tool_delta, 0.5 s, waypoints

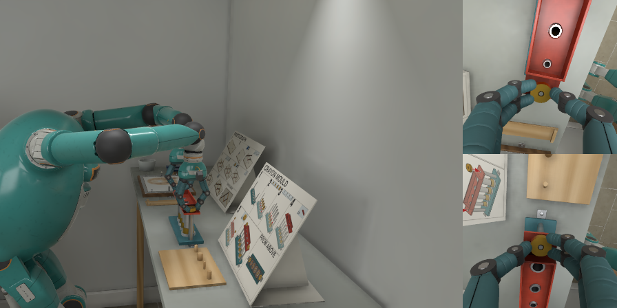R -108 448 1404, 0 100 0, -91 0 -41, 19, tips 0 -19 145, 12 17 146, -12 17 146. L -166 446 1619, 0 100 -1, -91 -1 -42, 19, tips 0 22 144, 12 -13 145, -12 -15 145. Camera 1392, 1 19 98, 100 -4 0

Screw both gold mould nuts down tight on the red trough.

R500500500500500511485t500530484i500479492m500474488 L498499500501500510485t500471486i500520491m500522490
